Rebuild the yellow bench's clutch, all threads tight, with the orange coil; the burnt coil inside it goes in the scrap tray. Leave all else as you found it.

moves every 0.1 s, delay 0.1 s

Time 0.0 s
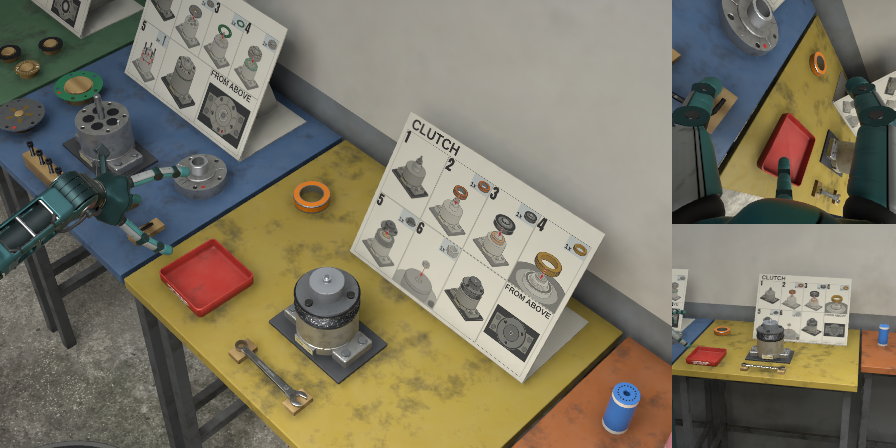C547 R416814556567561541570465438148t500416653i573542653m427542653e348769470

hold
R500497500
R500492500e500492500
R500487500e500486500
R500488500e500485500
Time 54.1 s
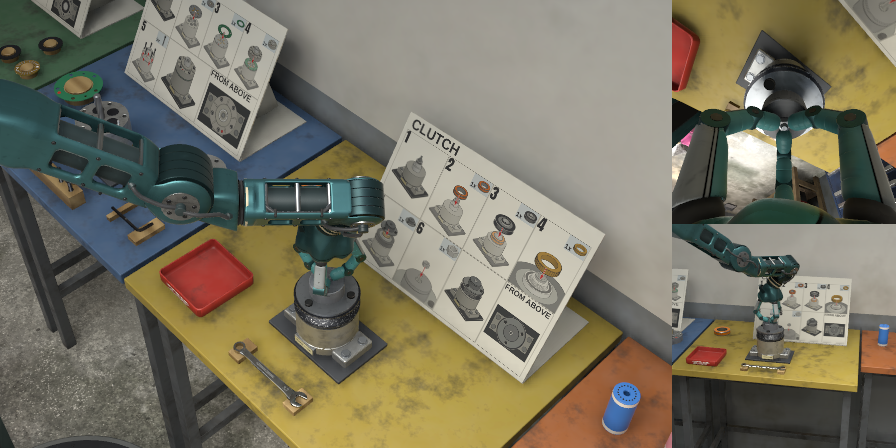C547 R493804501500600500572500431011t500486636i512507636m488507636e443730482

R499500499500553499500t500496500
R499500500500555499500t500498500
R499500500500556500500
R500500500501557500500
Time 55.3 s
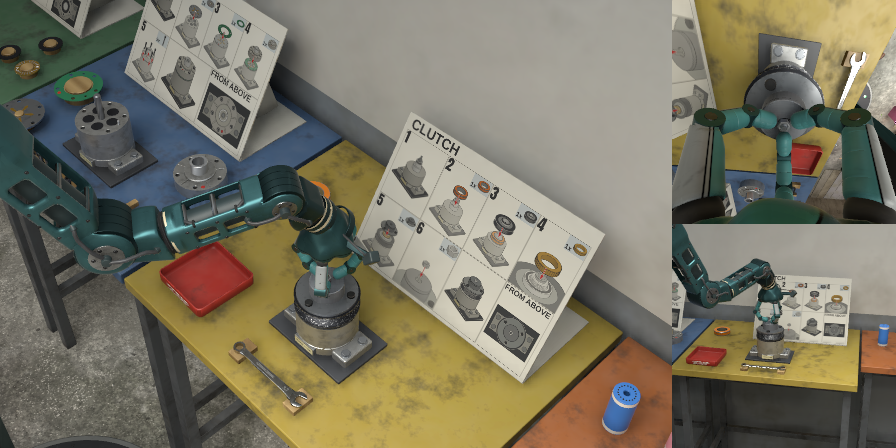C547 R493804501501600500406501466019t500482636i515509637m485509636e412756483

R499500500500498501500t500502500i498499500m501499501
R499500500500497502500t500506500i495497500m504498501
R500500500500496501500m504498500
R500500500500493500500t500505500i495497500m505497500
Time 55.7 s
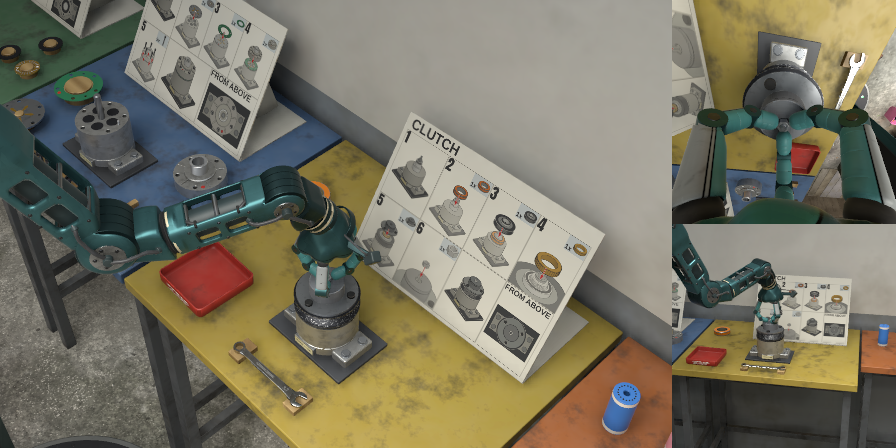C547 R493804501499600500407499463013t500485637i513507637m487508637e413756482

R500500500500475500500t500499500i495497500m505497500
R500501500500456501500t500502498i496498497m504498497
R500501499500446501500t500505495i493496493m507496493
R500501500501444500500t500509494i490494490m510494491
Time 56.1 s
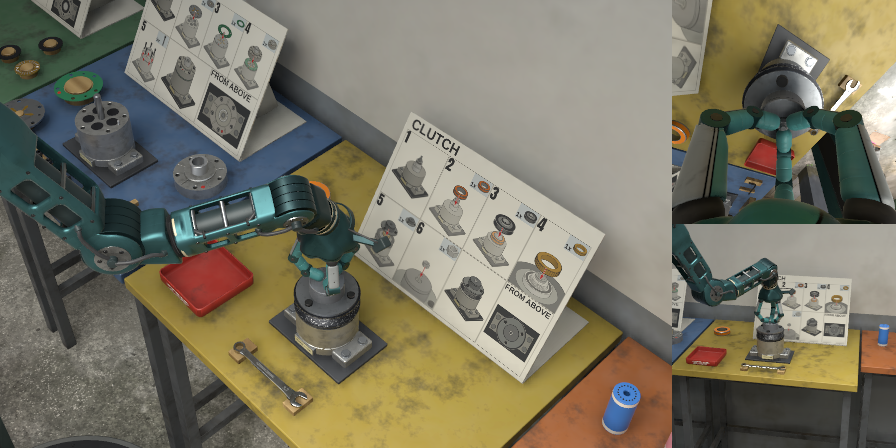C547 R493804501499600499432499427009t500486636i510506637m489506637e415754481

R500501500501443500500t500508495i491494492m509495493
R500500500501444500500
R500500500501444501500t500507496
R500500500501444501500
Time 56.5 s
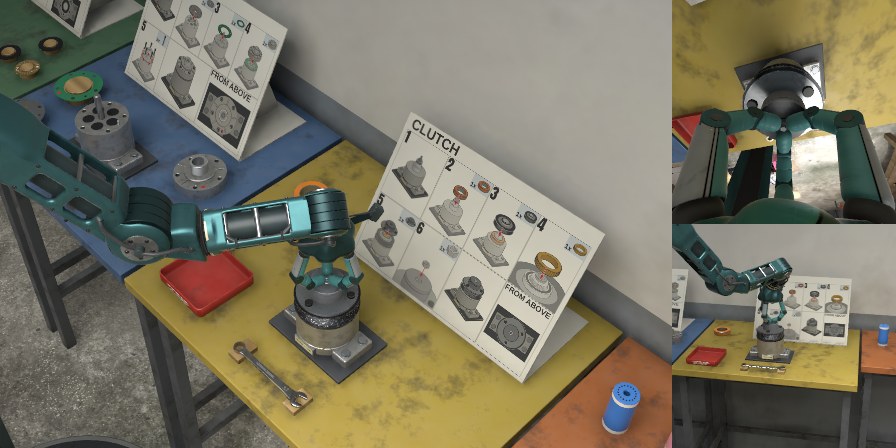C547 R493804501500600499507499400008t500487636i510506636m490506636e427747479

R500500500500448501500
R500501500500452500500
R499500500500464500500
hold
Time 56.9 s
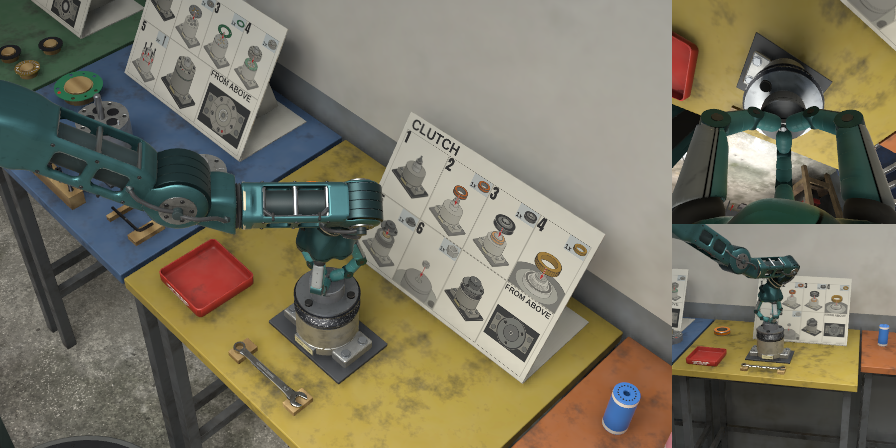C547 R493804501500600499572500431008t500487636i510506636m490506636e442731482

R499500500500496501500
hold
hold
R499501500500501500500t500506496i491494493m508495494
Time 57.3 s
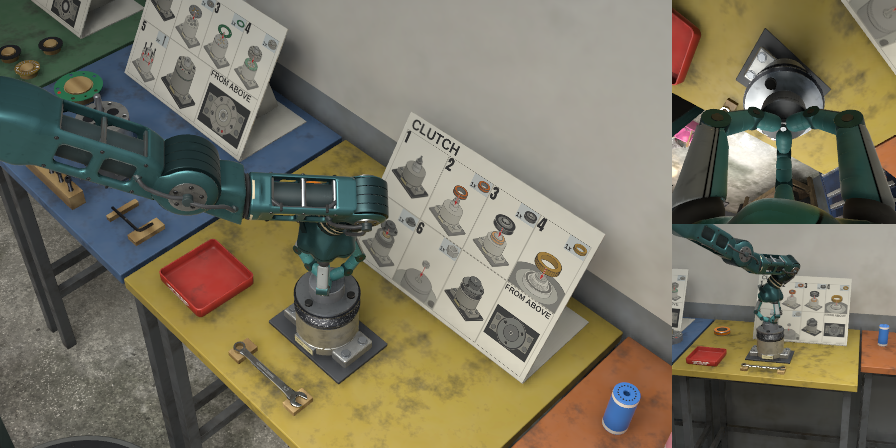C547 R493804501499600500578500437008t500487636i510506636m490506636e445726483

R499501500500502500500t500503498i495497497m504497497
R499500500500503500500t500499500i499500500m501500500
R499501500500504500500i501501500m499500500
R500501500500508500500t500498500i502501500m498501500
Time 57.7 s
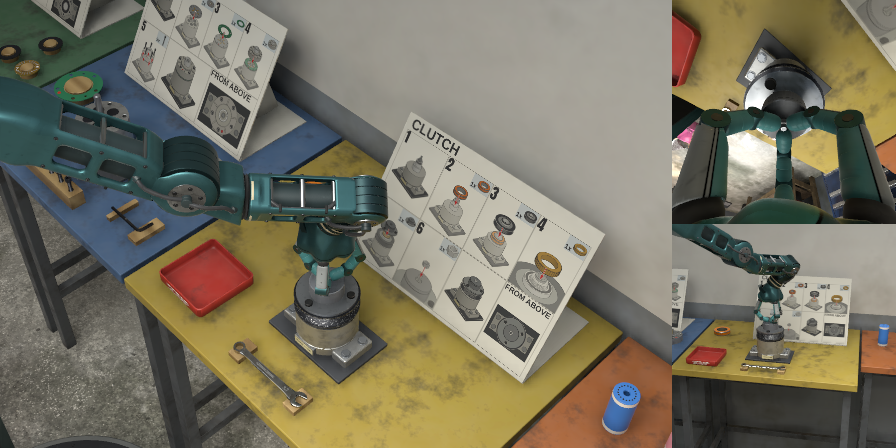C547 R493804501499600500576501435009t500487636i511506637m489506636e445727483

R500501500500525499500t500498500m498501500
R500501500500543499500t500496500i502501500m497502500
R499500500500553499500i502501500
R499500500500556500500t500498500i502501500
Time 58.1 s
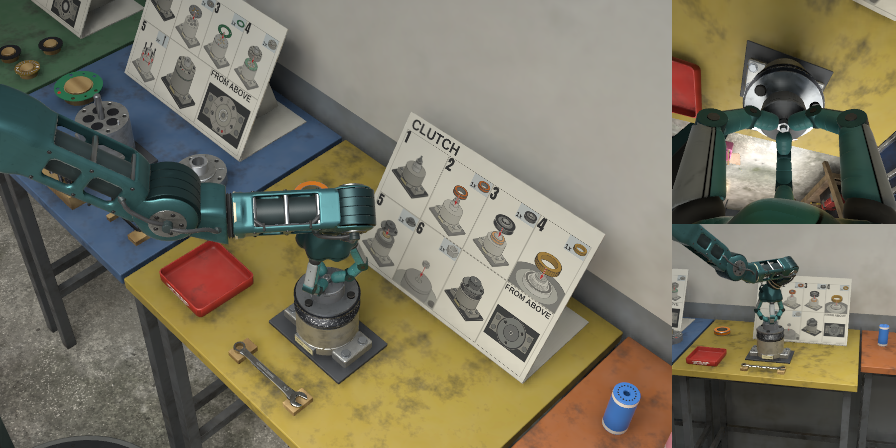C547 R493804501499600499542500409015t500483636i513507636m487508636e438736481

R500500500500556500500t500501500i502501500
R500500500500556499500t500501500
R500500501499556499500
R499500501499556499500
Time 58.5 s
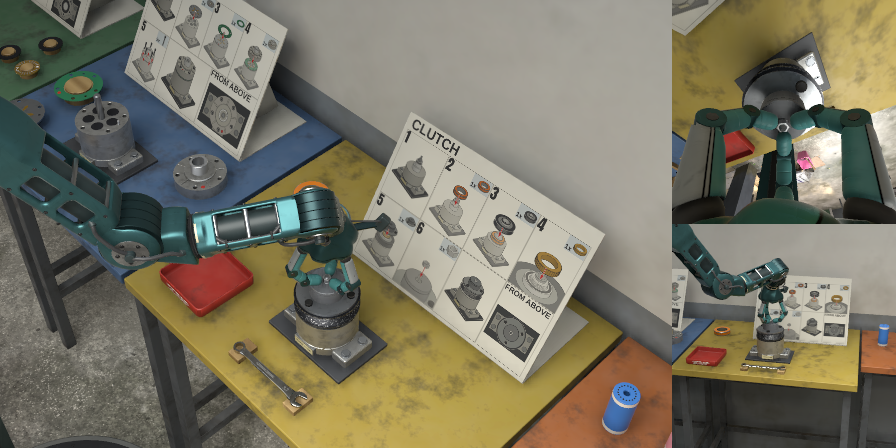C547 R493804501499600500463499407017t500483636i515509636m485508636e423750479

R499500501500556499500t500499500
R500500500500554499500
R501500501500536499500m499500500
hold
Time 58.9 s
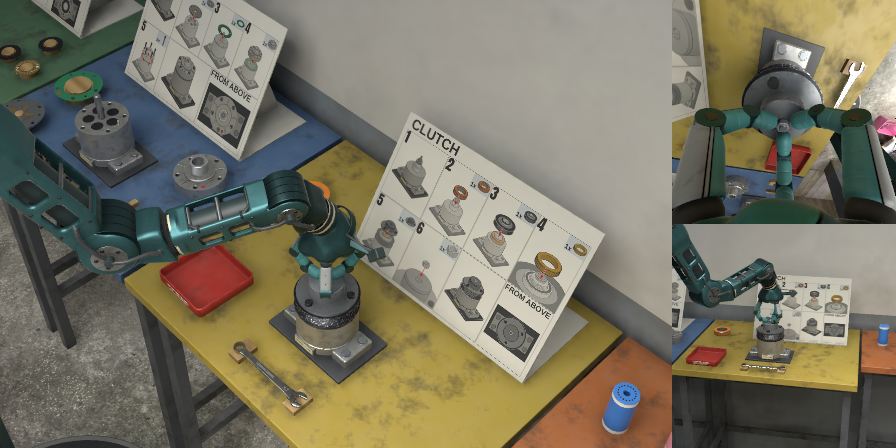C547 R493804501499600500408499460018t500482636i515509636m485508636e414755482

hold
R500500500499500500500
hold
hold
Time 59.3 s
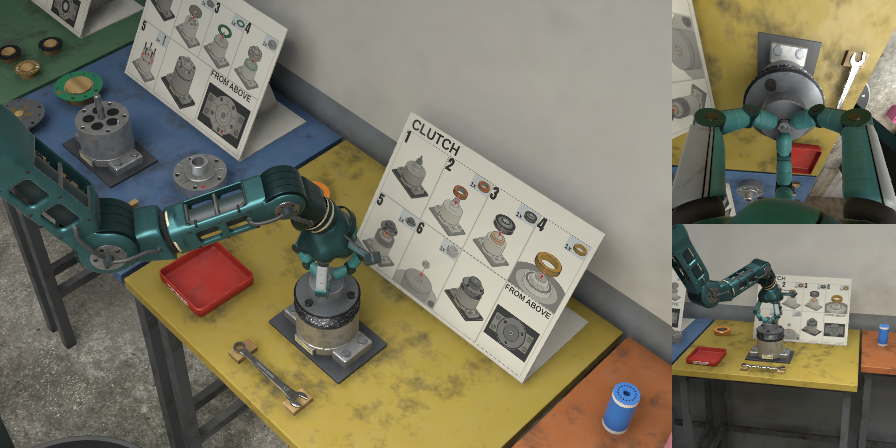C547 R493804501500600500406499465019t500482636i515509636m485509636e413756483

R500500500500498500500t500502500i498499500m502499500
R500500500500497500500t500505500i496498500m504498500
R500500499501497500500
R500500500501493500500t500504501i496498500m504498500
